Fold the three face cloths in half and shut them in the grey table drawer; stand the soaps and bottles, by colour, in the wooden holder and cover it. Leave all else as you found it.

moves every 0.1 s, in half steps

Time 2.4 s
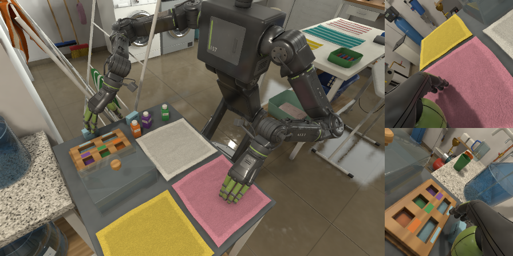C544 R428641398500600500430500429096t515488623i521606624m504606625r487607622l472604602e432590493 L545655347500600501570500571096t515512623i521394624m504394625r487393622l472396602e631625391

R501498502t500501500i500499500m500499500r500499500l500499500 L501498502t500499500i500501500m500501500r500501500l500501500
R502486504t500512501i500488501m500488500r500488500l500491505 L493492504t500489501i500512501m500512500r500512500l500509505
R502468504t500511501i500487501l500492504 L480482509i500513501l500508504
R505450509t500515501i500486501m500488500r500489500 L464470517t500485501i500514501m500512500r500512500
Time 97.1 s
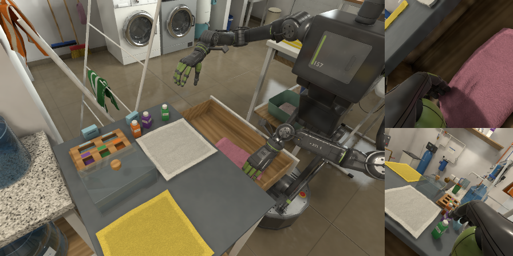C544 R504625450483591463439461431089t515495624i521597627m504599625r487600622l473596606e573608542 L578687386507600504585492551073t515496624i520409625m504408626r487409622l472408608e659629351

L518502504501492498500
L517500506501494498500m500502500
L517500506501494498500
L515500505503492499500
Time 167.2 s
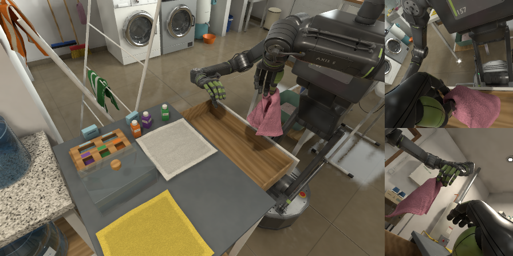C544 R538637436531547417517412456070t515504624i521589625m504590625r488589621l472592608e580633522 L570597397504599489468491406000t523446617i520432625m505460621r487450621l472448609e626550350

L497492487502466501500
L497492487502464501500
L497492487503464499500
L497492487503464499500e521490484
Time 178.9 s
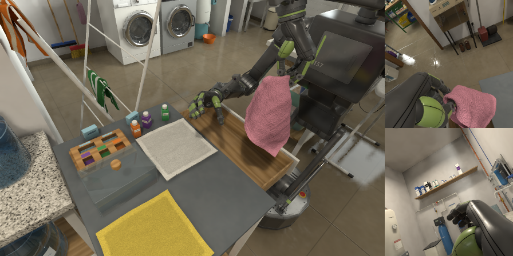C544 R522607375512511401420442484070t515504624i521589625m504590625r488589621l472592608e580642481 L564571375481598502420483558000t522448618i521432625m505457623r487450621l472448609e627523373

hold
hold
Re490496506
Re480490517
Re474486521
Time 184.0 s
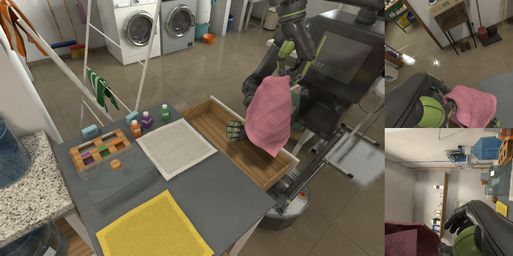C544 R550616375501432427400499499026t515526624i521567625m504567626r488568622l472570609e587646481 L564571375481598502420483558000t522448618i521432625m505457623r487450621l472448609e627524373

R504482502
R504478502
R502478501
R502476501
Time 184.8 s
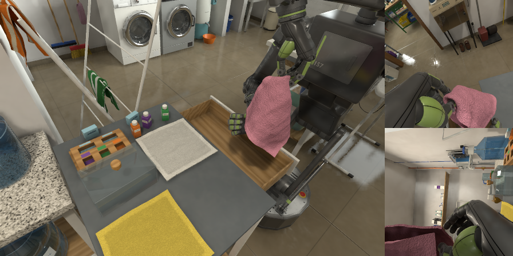C544 R550607376501432427400500499026t515526624i521567625m504567626r488568622l472570609e589646482 L564571375481598502420483558000t522448618i521432625m505457623r487450621l472448609e627524373

R504476502
R502478501
R502482501
R504486500
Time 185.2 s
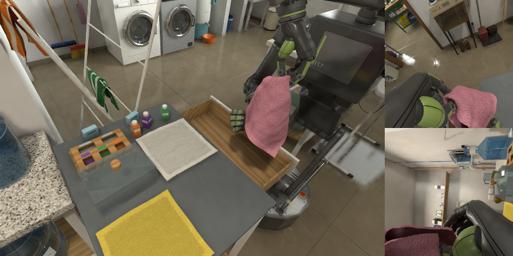C544 R550603376501432427400500499026t515526624i521567625m504567626r488568622l472570609e589647481 L564571375481598502420483558000t522448618i521432625m505457623r487450621l472448609e627524373

hold
R502496501
hold
hold
hold
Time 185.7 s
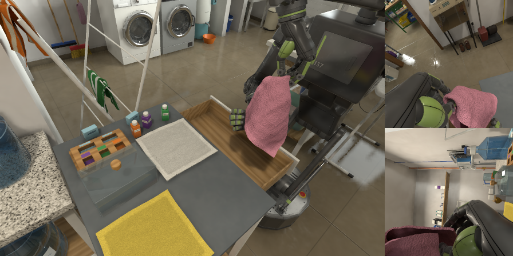C544 R550603376501432427400500499026t515526624i521567625m504567626r488568622l472570609e590647481 L564571375481598502420483558000t522448618i521432625m505457623r487450621l472448609e627524373

hold
hold
Rt500503500i500496500m500494499r500495500l500495500
hold
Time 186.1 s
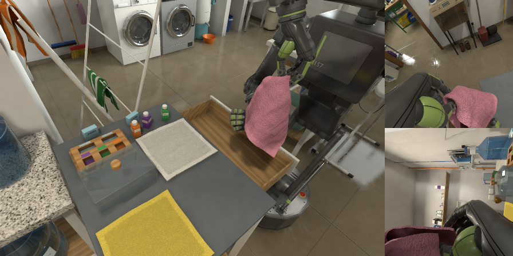C544 R550603376501432427400500499023t515527624i521565625m504565625r488566622l472567609e589647481 L564571375481598502420483558000t522448618i521432625m505457623r487450621l472448609e627524373

Rt500503500m500494499r500495500l500495500
Rt500503500i500496500m500495500r500495500l500495500
Ri500496500m500496500r500495500l500495500
Rt500503500m500496500r500495500l500495500
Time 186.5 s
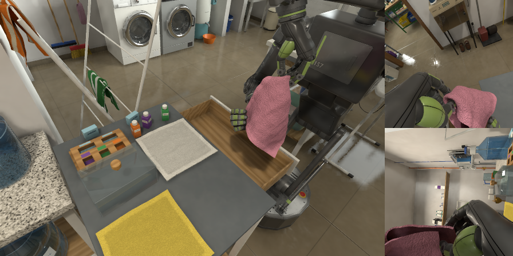C544 R550603376501432427400500499015t516530624i521561625m504559625r488560622l472562609e589647481 L564571375481598502420483558000t522448618i521432625m505457623r487450621l472448609e627524373

Rt499503500i500496500m500495500r500495500l501495500
Rt499503500i500496500r500495500l501495500
Rt500503500i500496500m500496500r500495500l500495500
Rt500504500i500496500m500495500r500495500l500495500
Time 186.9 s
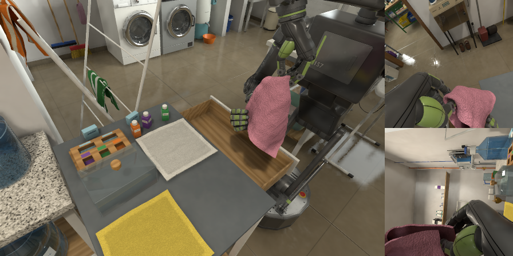C544 R550603376501432427400500499006t515534624i521556625m504554625r488554622l472555609e589647481 L564571375481598502420483558000t522448618i521432625m505457623r487450621l472448609e627524373

Ri500496500m500495500r500495500l500495500
Rt500504500i500495500m500495500r500495500l500495500
Rt500504500i500495500m500495500r500495500l500496500
Rt500505500i500495499
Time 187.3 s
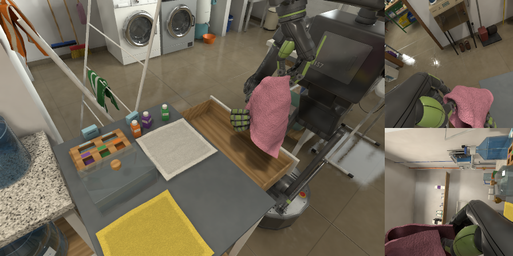C544 R550603376501432427400500499000t515536625i521552626m504549626r488548622l472550609e589647481 L564571375481598502420483558000t522448618i521432625m505457623r487450621l472448609e627524373

Rt500506500i500494499
Rt500504499i500497499
Rt502518494i499489496m501494497
Rt504532485i498482492m501490494
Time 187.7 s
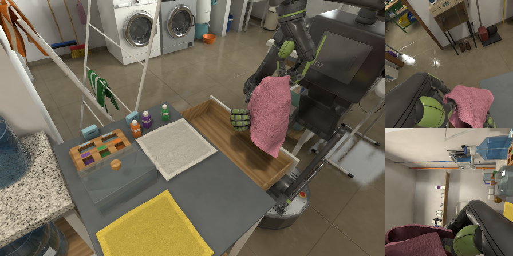C544 R550603376501432427400500499000t515536625i521550626m504548626r488546622l472549609e589647481 L564571375481598502420483558000t522448618i521432625m505457623r487450621l472448609e627524373

Rt505541478i497477488m502488492
Ri497478489
Rm503490494
hold
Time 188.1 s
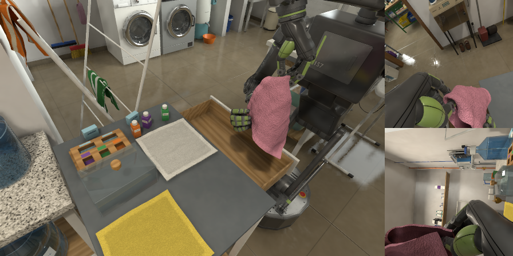C544 R550603376501432427400500499000t515538624i522550626m502547625r488546622l472549609e589647481 L564571375481598502420483558000t522448618i521432625m505457623r487450621l472448609e627524373

hold
Rm502489494
hold
hold
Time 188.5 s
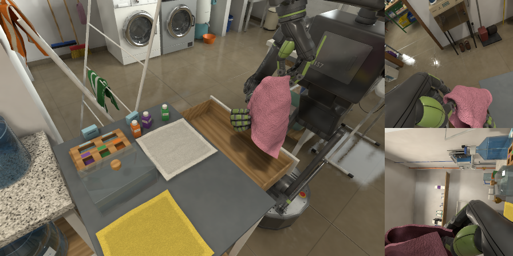C544 R550603376501432427400500499000t515538624i522550626m505548626r488546622l472549609e589647481 L564571375481598502420483558000t522448618i521432625m505457623r487450621l472448609e627524373

hold
hold
hold
hold
hold
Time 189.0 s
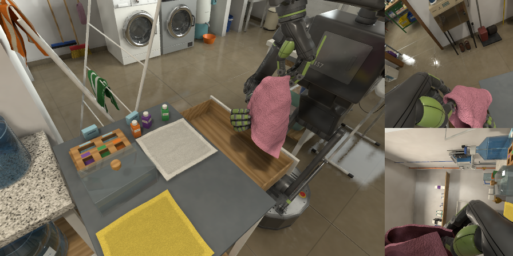C544 R550603376501432427400500499000t515538624i522550626m505548626r488546622l472549609e589647481 L564571375481598502420483558000t522448618i521432625m505457623r487450621l472448609e627524373

hold
hold
R501496503505498503500 L505500494500506500500
R498494504512496504500 L508502488498514499500
